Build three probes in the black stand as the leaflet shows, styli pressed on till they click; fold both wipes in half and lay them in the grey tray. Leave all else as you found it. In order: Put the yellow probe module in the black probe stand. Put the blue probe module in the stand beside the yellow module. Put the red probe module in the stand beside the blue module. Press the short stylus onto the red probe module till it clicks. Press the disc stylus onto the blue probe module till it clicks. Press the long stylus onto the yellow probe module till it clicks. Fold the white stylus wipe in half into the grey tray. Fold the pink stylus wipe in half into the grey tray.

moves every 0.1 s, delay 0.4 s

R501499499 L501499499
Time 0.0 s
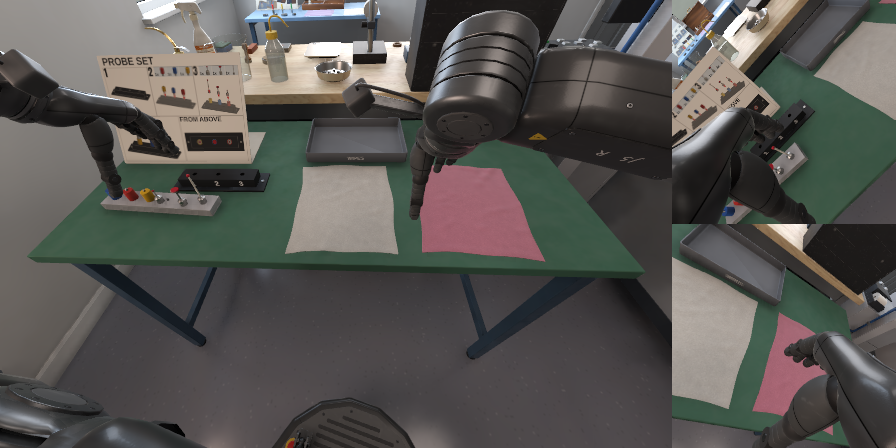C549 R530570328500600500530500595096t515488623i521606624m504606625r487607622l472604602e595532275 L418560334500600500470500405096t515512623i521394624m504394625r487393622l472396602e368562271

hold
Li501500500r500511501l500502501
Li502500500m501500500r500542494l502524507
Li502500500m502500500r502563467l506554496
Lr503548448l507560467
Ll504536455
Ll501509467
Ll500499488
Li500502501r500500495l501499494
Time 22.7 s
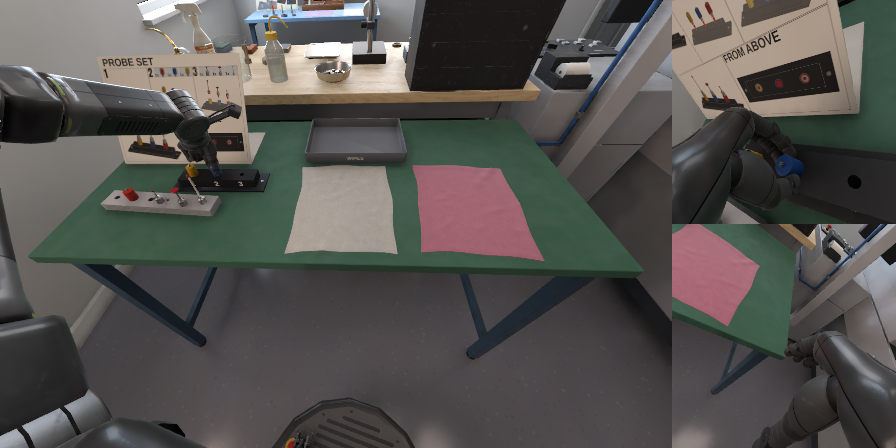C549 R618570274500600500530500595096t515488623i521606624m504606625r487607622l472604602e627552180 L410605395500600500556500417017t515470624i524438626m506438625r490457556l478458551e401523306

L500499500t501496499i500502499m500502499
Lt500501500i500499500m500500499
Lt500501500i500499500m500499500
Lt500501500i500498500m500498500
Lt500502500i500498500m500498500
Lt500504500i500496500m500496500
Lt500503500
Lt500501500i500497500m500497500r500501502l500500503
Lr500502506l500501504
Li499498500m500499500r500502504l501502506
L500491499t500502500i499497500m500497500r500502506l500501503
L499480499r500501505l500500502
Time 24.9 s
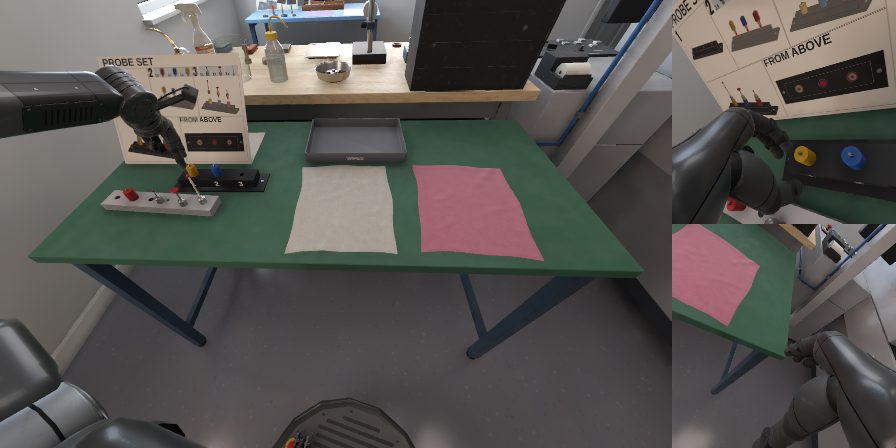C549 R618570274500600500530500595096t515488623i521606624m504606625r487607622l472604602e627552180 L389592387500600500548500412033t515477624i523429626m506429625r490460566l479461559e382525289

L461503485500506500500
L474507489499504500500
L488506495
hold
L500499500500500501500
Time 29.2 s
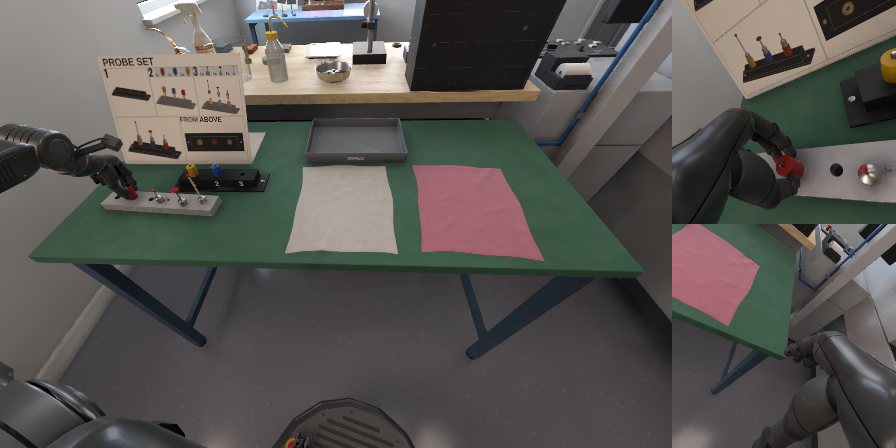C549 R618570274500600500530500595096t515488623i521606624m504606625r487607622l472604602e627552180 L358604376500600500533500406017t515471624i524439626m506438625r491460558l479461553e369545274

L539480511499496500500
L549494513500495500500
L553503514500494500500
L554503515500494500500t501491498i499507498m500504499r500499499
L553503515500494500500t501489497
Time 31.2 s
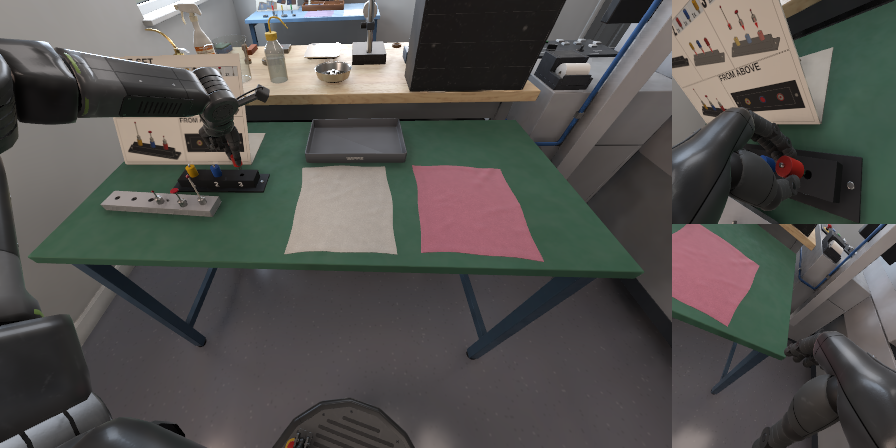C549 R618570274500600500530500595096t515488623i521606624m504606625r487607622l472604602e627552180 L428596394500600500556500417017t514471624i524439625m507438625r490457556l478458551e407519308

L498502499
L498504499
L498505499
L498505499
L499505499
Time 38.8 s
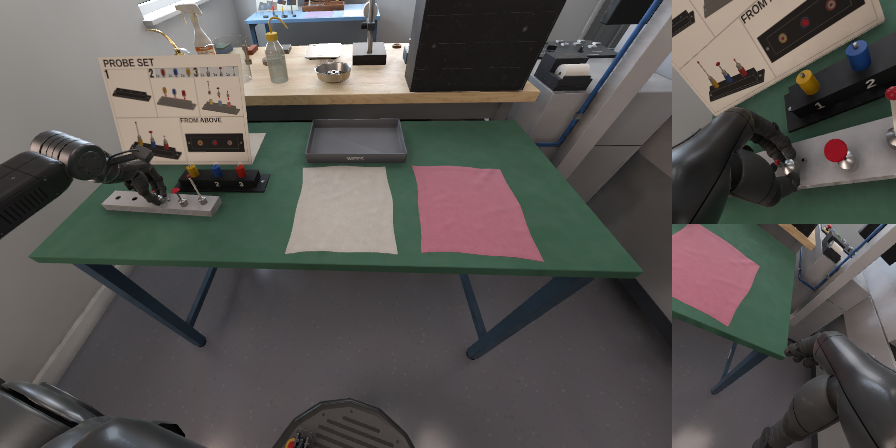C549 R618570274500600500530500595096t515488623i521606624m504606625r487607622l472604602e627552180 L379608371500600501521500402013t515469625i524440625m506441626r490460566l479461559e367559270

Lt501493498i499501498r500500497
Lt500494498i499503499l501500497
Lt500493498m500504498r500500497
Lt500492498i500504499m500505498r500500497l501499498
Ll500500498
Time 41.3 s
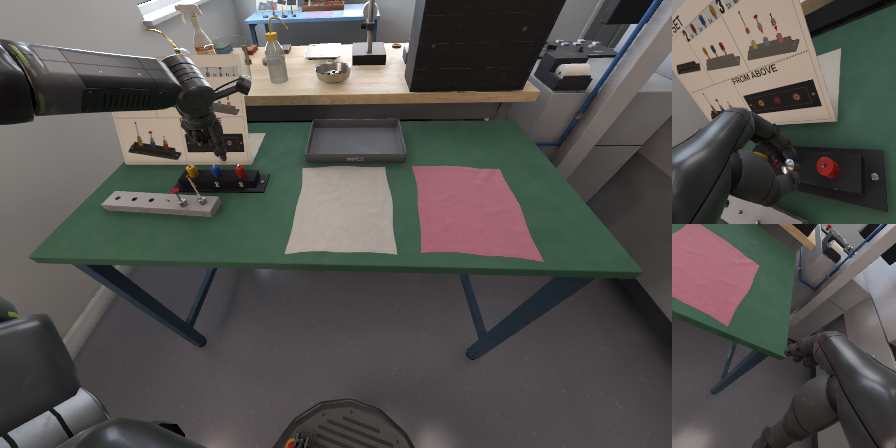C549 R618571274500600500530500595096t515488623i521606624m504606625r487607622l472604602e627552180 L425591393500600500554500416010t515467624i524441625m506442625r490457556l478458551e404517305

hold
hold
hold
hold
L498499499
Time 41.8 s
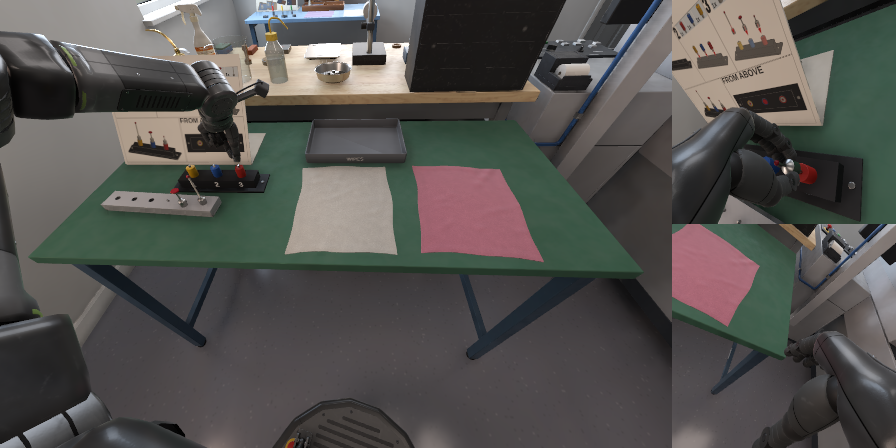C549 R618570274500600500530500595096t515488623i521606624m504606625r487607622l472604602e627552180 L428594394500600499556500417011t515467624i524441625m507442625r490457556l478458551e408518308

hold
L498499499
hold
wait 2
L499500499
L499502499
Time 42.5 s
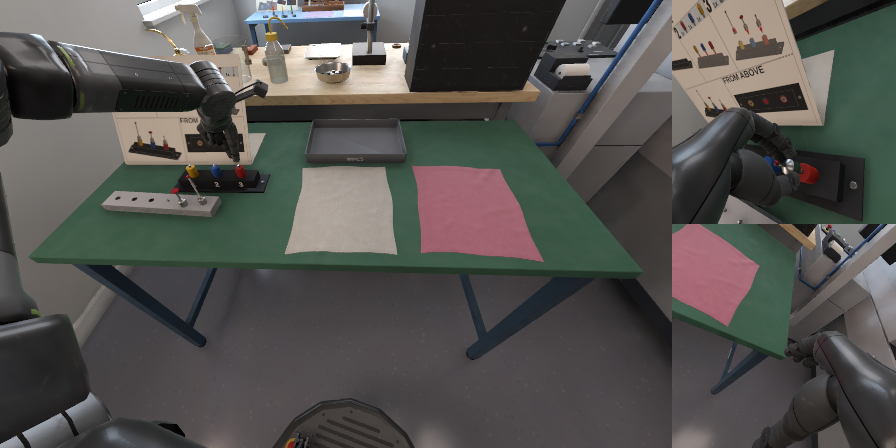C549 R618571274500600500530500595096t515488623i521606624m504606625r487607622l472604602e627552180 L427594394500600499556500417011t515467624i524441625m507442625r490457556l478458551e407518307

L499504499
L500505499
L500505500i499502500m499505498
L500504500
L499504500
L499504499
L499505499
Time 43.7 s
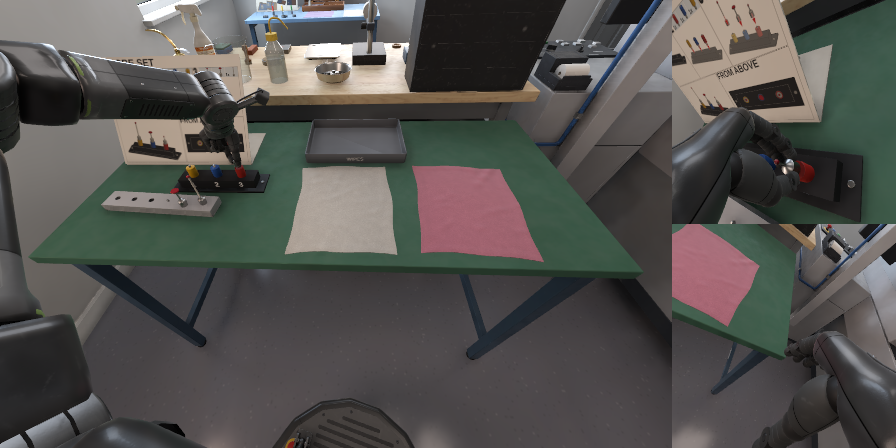C549 R618570274500600500530500595096t515488623i521606624m504606625r487607622l472604602e627552180 L427598394500600499556500417011t515467624i523441625m506442625r490457556l478458551e407520308

Li500503499
Lt500488496i499505498m500507496r500500501
L499501500t501479492i499509496m500511494r500501501l501501501
Lt503472488i498512495m499514493
L499503500
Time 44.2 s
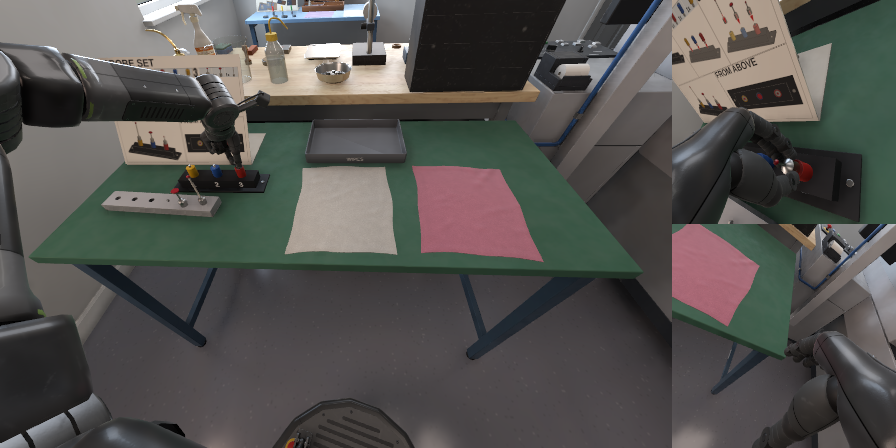C549 R618571274500600500530500595096t515488623i521606624m504606625r487607622l472604602e627552180 L427599394500600500556500417011t515467624i523441625m506442625r490457556l478458551e407520309

L499504500m499515493
L499506499r499499499l500499499
L499507499t502474489
L498509500
L498510500
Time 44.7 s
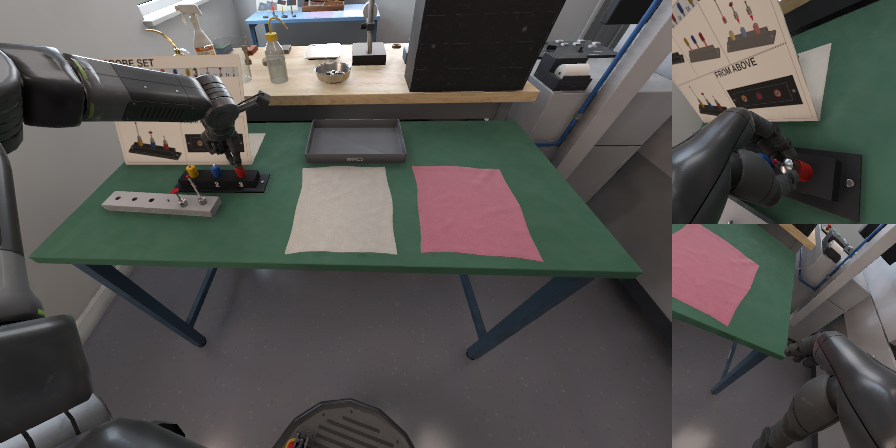C549 R618571274500600500530500595096t515488623i521606624m504606625r487607622l472604602e627552180 L427599394500600500556500417008t515465623i524442625m505442624r490458557l479459551e407520309

hold
hold
L498506500t501480492i498508497m501511494
L498503500t500493498i499503499m501504498
Lt500501500i500499500m500499500
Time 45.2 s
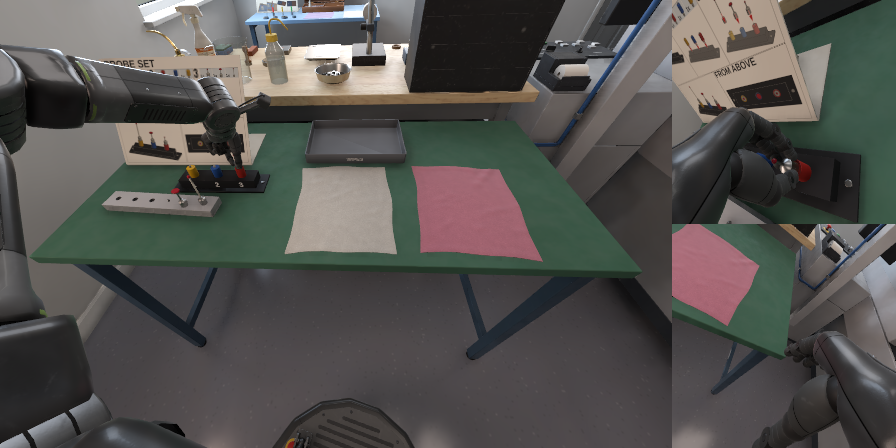C549 R618571275500600500530500595096t515488623i521606624m504606625r487607622l472604602e626552181 L427600395500600500556501417008t515465623i524443624m504443624r490457556l478458551e408521310

L498502500t500501500i500499500
Lt500501500i500498500m499498500
L499501499t500501500i500498500m499497500
Lt500502500i500497500m500497500
hold
Li500499500
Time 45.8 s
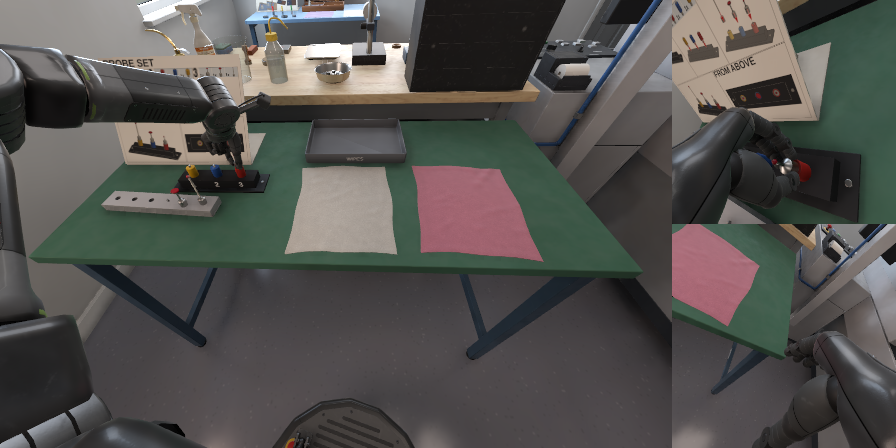C549 R618571274500600500530500595096t515488623i521606624m504606625r487607622l472604602e627552180 L427600394500600499556500417012t515468624i524441625m504441624r490457556l478458551e408520309

L499497500t500503500i500497500m501496501r500502503l500502503
L499487500t500505500i500494500m501494501r500501503l500501503
L499475499i500495501m502495501r500502506l501502506
L498460498i500497501r500500504l501501504
L494454494500502500500m501498500r500500502l500500503
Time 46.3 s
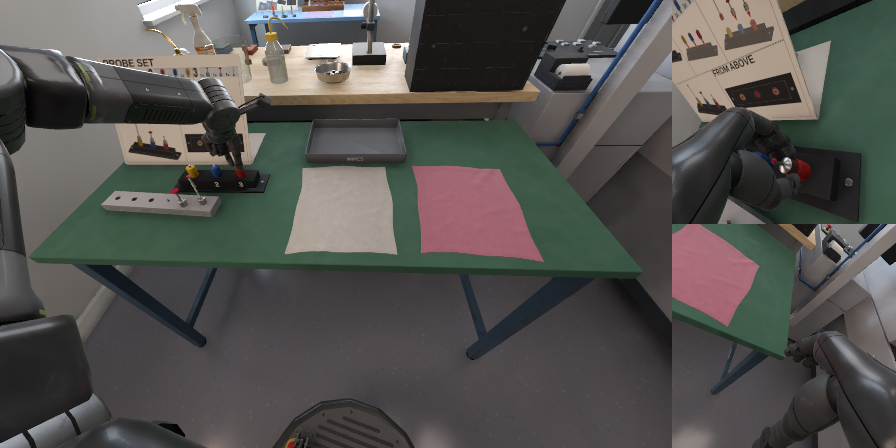C549 R618570274500600500530500595096t515488623i521606624m504606625r487607622l472604602e627552180 L427600394500600499556500417018t515471624i524437625m504437624r490457557l478458551e408520309

L480463484500506500500t500501501i500499500r500500502l500500502
L466480472500511500500
L456496465500514500500r500500502
L454503463500516499500r500500502l501500501
L454506463499515499500
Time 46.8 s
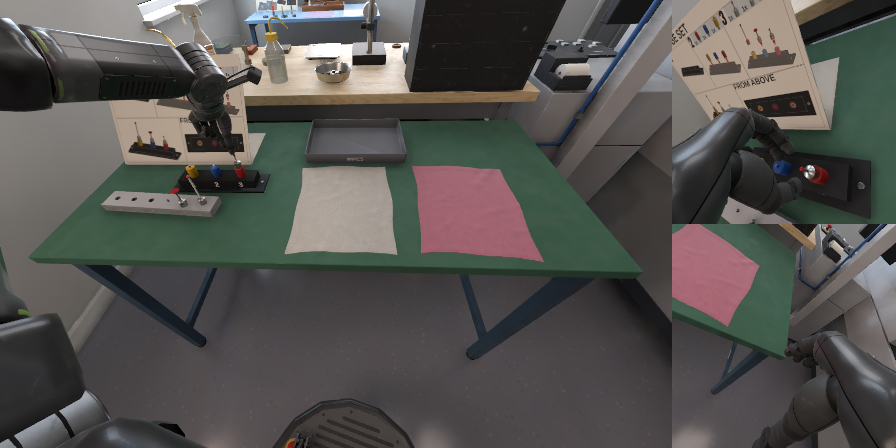C549 R618571274500600500530500595096t515488623i521606624m504606625r487607622l472604602e626552180 L424583392500600500553500415029t515475624i524432626m506431625r490459563l478460557e402514302

L456508464499515500500r500501501
L464514470499513500500r500501501l500501501
L473522478499510500500
L485525488499505500500
L495523496
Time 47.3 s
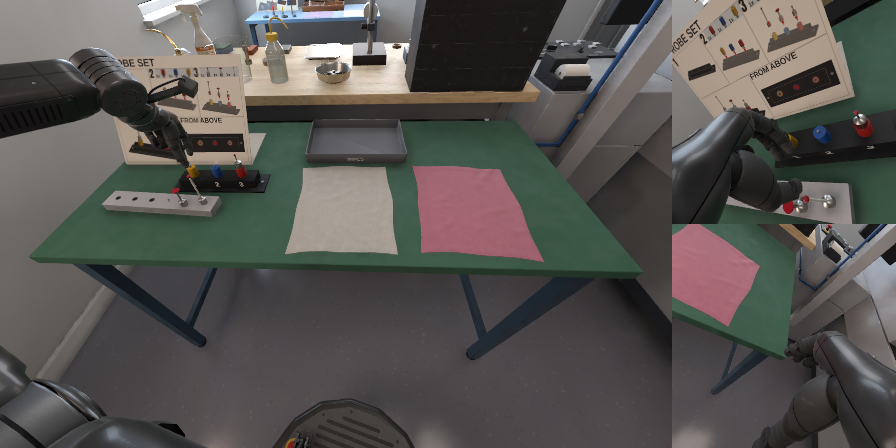C549 R618570274500600500530500595096t515488623i521606624m504606625r487607622l472604602e627552180 L402584374500600500530500405030t515476625i524431625m506431625r490459565l479460559e375528279

L500513499
L500504500500500501500
L500499500
L500499500
hold
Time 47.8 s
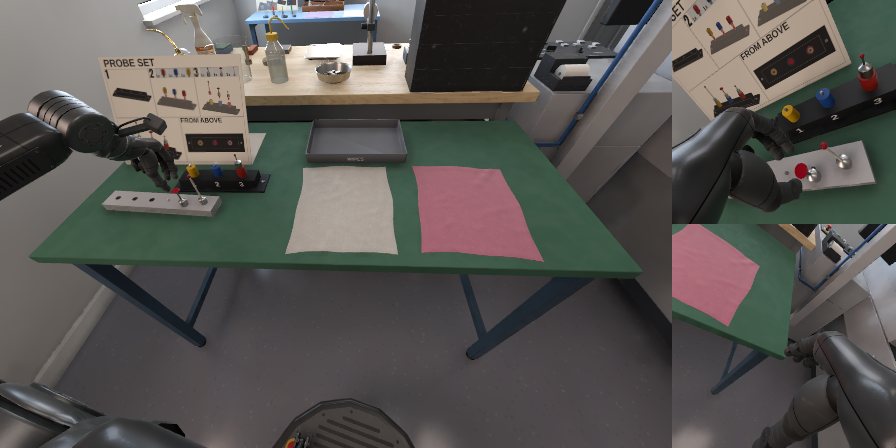C549 R618570274500600500530500595096t515488623i521606624m504606625r487607622l472604602e627552180 L395594368501600499521499402030t515476625i524431625m506431625r490460566l478461560e368549272

L501505500
L502514500
L502523500
L501528500
L501527500
L501521500
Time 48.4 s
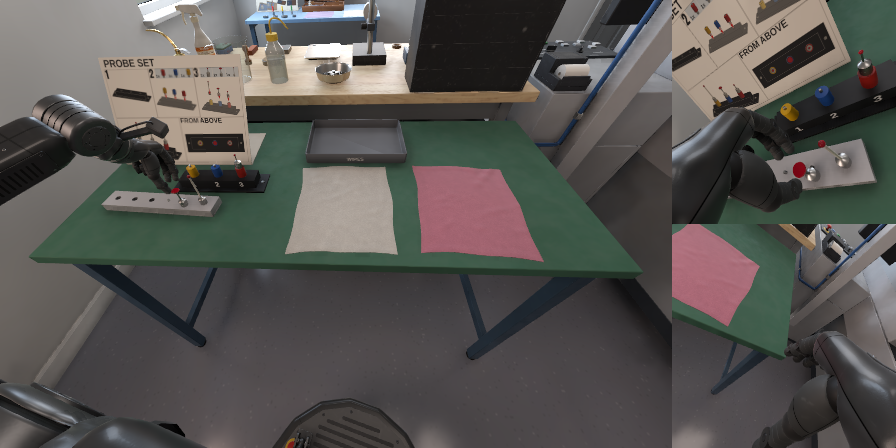C549 R618570274500600500530500595096t515488623i521606624m504606625r487607622l472604602e627552180 L395595368500600500521500402030t515476625i524431625m506431625r490460566l478461560e367550272

L500512500
L500505500
hold
hold
Lt500493500i500505500m500505500
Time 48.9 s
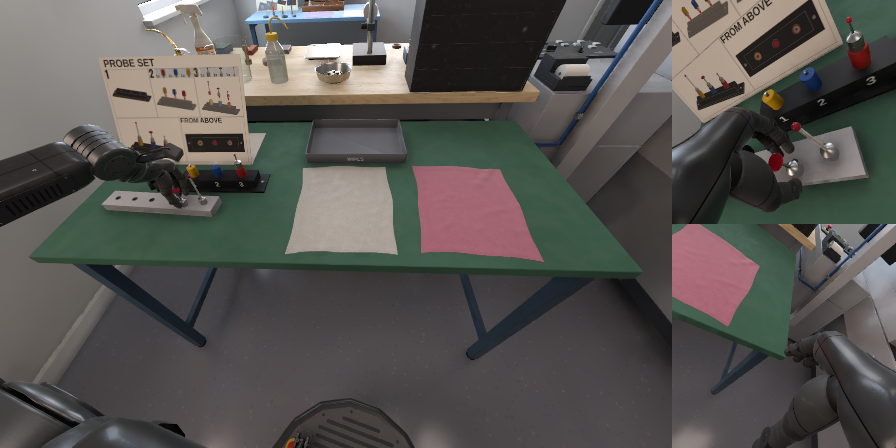C549 R618570274500600500530500595096t515488623i521606624m504606625r487607622l472604602e627552180 L395607368500600499521499402030t515476625i524431625m506431625r490460566l478461560e368548273

hold
Lt500494500i500506500m500505500
Lt500494500i500506500m500505500
Lt500494500i500506500m500505500
Lt500499499i500506500m500505500
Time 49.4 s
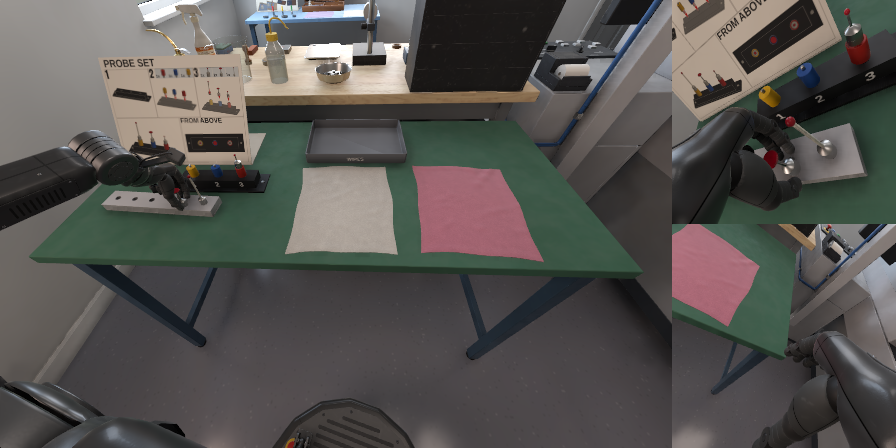C549 R618570274500600500530500595096t515488623i521606624m504606625r487607622l472604602e627552180 L395609368500600500521500402021t515471625i524435626m506435625r490460566l478461560e368549273

Lt500500499i500501500m500505500
Lt500494499i499503499m500501500
Lt501488497i499504498m500501498r500500499l501499499
Lt501485496i499505498m500502498r500500497l501500497
Lt502487496m500504498l501500497
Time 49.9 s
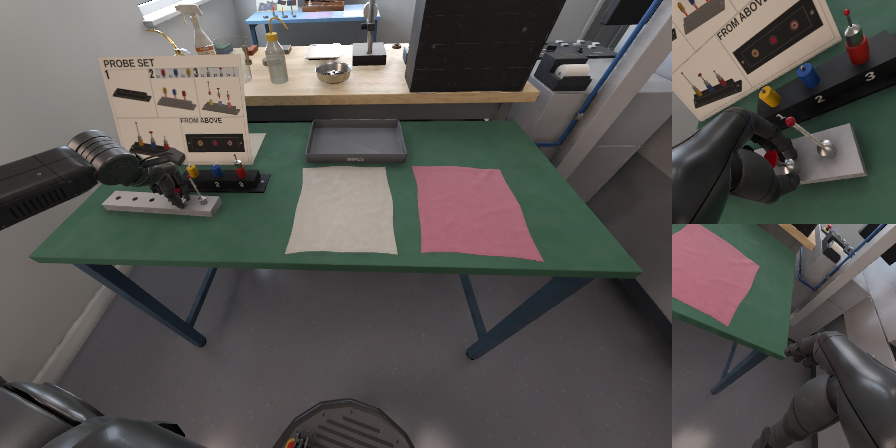C549 R618570274500600500530500595096t515488623i521606624m504606625r487607622l472604602e627552180 L395608368500600500521500402013t515469625i524441626m506441626r490460566l478461560e368549273

Li499506498r500500497l501500497
Lr500500497l501500497
Lm500505498
Lr500500497l500500498
L500497501i498507498l500500498
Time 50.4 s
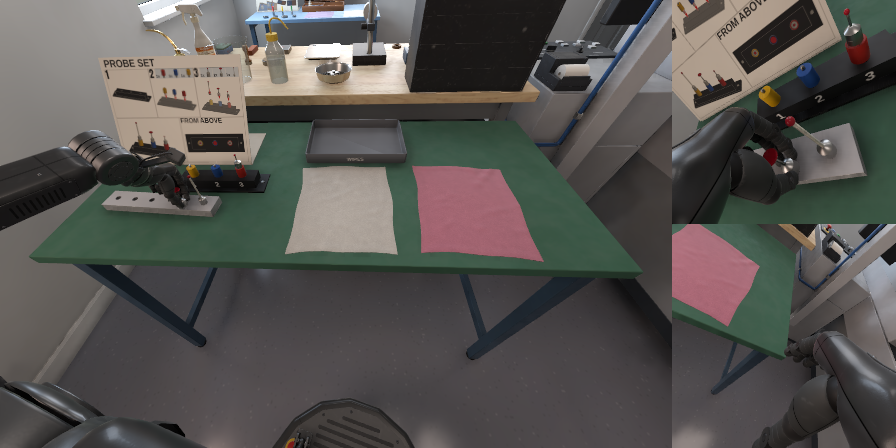C549 R618570274500600500530500595096t515488623i521606624m504606625r487607622l472604602e627552180 L395609368500600499521500402010t514466625i524441626m506440625r490460563l479461557e368549273

L501488501t502487497r500499497l500499498
L501475501l500499498
L501459501t503486496m499506498r500499498
L501450502500499500500i498508497r500499499l500499499e501488502
L505455511500495500500r500499499e510456512
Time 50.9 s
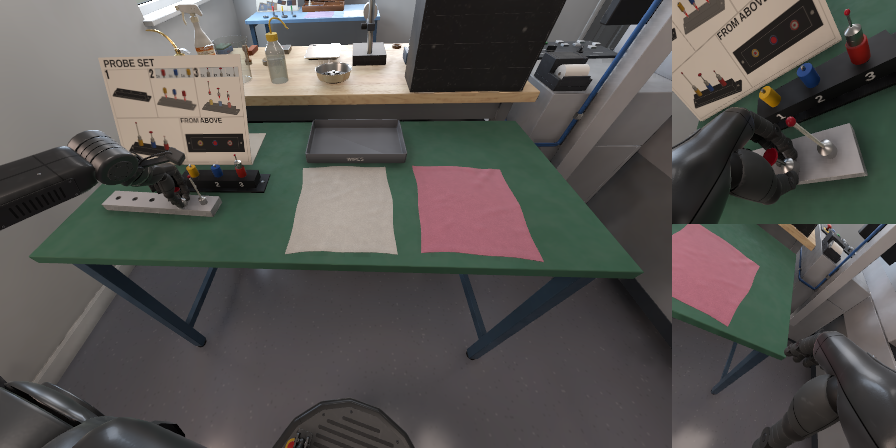C549 R618570274500600500530500595096t515488623i521606624m504606625r487607622l472604602e627552180 L395607368500600499521499402010t514466625i524441626m506440625r490460559l479461553e368549273

L511466521500491500500m500506497r500499499l500499499e520438522
L519479533500487500500t502486495r500499499e533437535
L525493543500483500500r499498499e546450548
L528506549500481500500
L527512548501482500500
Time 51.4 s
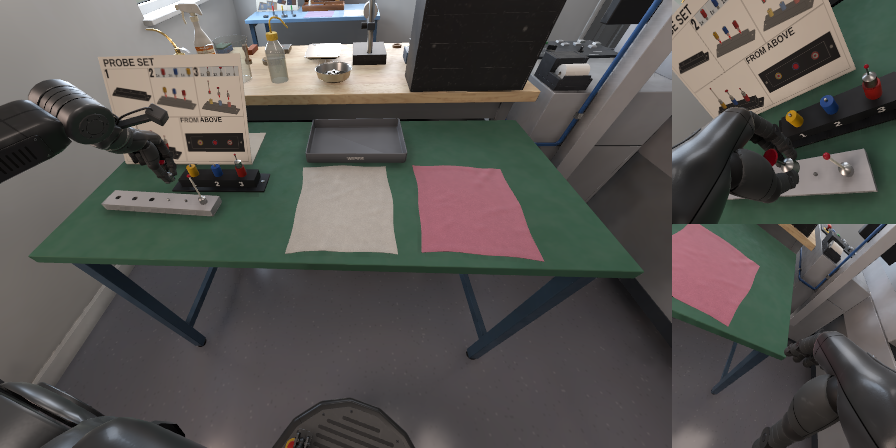C549 R618570274500600500530500595096t515488623i521606624m504606625r487607622l472604602e627552180 L397587372500600500527500404010t515466625i524441626m506441625r490458556l478459551e372535277

L521516537501485500500
L511519521501491500500
L502516507
L498508501
hold
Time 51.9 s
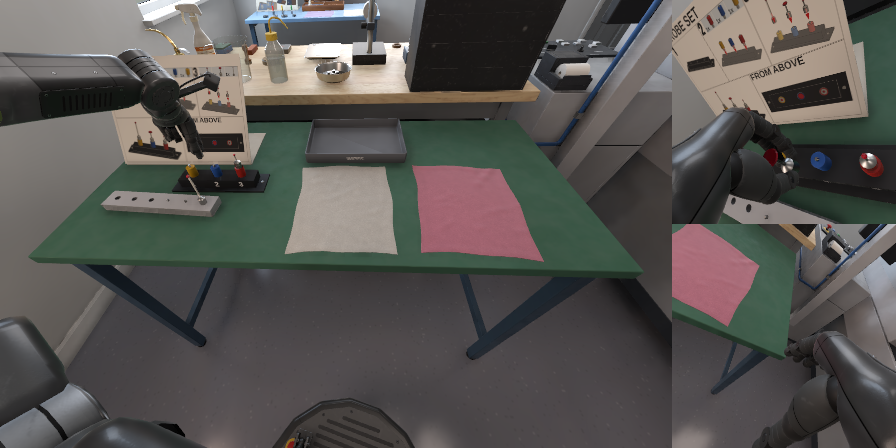C549 R618570274500600500530500595096t515488623i521606624m504606625r487607622l472604602e627552180 L410589394500600499553499415010t515466625i524441626m506441625r490457556l478459551e396520301

L499499499
hold
hold
L499501499
L499503498
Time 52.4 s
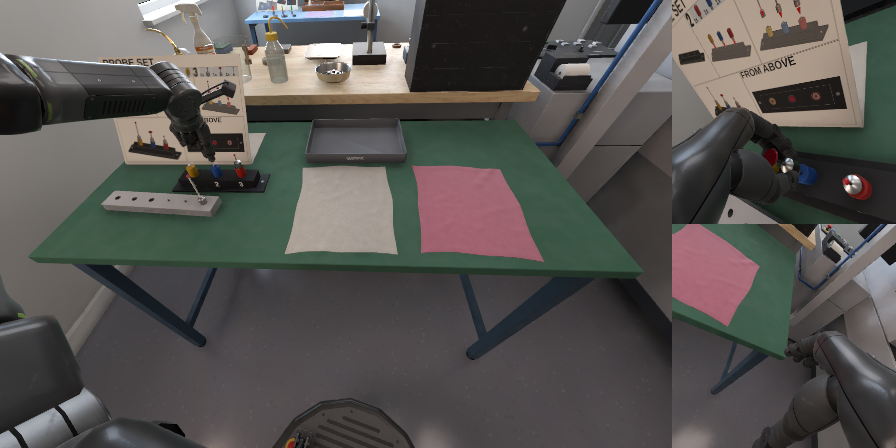C549 R618570274500600500530500595096t515488623i521606624m504606625r487607622l472604602e627552180 L411594396500600500556500417010t515466625i524441626m506441625r490457556l478459551e399521304

L499504497
L499504498
L499504499
L500505499
L500504499
L500504499
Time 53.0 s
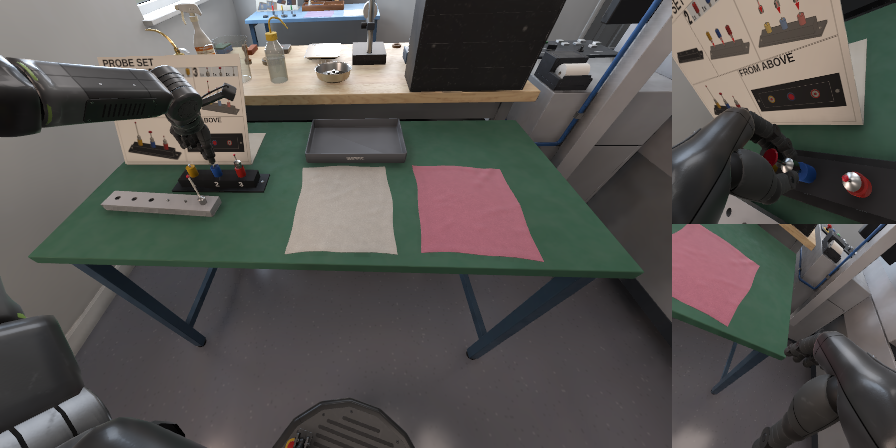C549 R618570274500600500530500595096t515488623i521606624m504606625r487607622l472604602e627552180 L410596395500600500556500417010t515466625i524441626m506441625r490457556l478459551e399522304

L500504500
L500504500
hold
hold
L499501499t503482494i498510497m500507497
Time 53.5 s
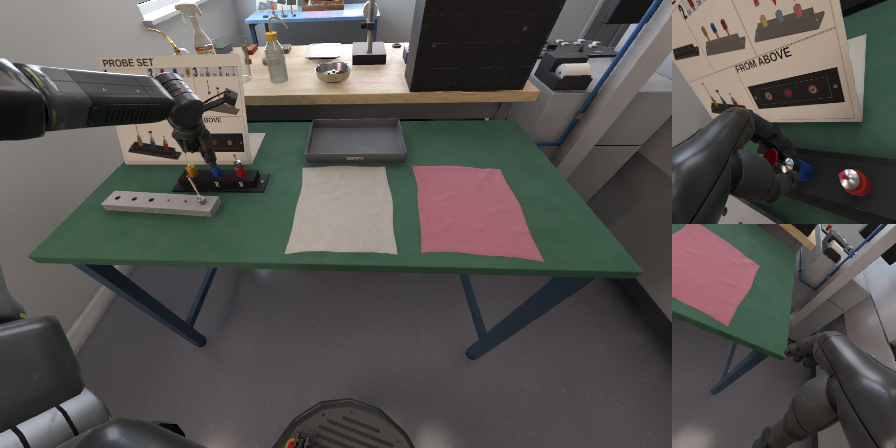C549 R618570274500600500530500595096t515488623i521606624m504606625r487607622l472604602e627552180 L410598395500600500556500417010t515466625i524441626m506441625r490457556l478459551e399523304

Lt504473490i497514495m500511495r500500501l500500501
L499503499t504469487i497516494m499513494
L500505499i497517493m499514493
L499507499r500500499l501500500
L499508500
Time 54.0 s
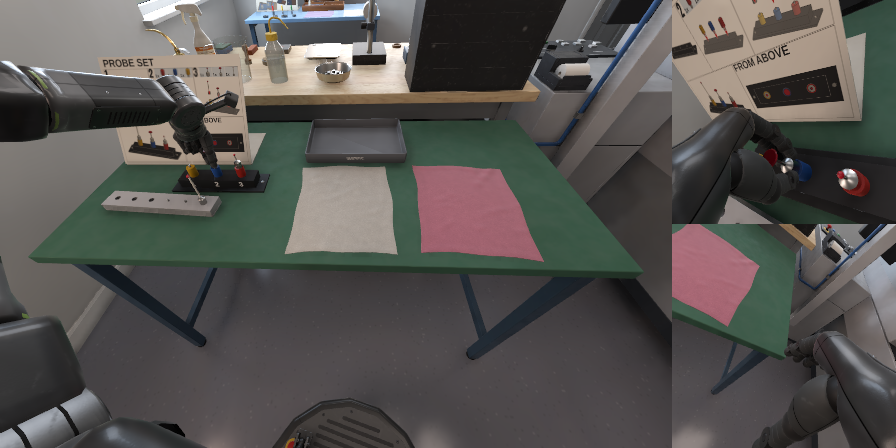C549 R618570274500600500530500595096t515488623i521606624m504606625r487607622l472604602e627552180 L410599395500600500556500417009t515465625i524441626m506441625r490457556l478459551e399523304

L499510500
L499512500
hold
hold
Lt505469486i496514494m500513494
